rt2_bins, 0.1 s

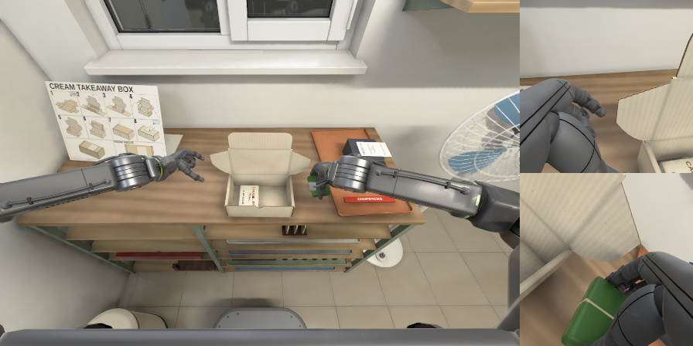R 488 -178 889, 0 -1 -100, 100 8 0, 72, tips 12 -3 105, 18 83 106, 3 80 105, -11 81 102, -24 85 88. L 519 177 933, 11 -66 -74, -99 -16 0, 48, tips 13 2 104, 12 -81 105, 5 -37 63, -8 -34 55, -18 -32 50. Base. Head 0 52. Camera 128 0 1402, 62 0 -78, 0 -100 0

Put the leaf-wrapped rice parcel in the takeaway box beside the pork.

0 131 146 128 129 128 124 74 128 128 128 128 128 128 128 128 128 128 128 128 128 128 128 128 128 128 128 128 128 104 128 128 128 128 128 128 128 128 128 128 128 128 128 128 128 128 128 128 128 128
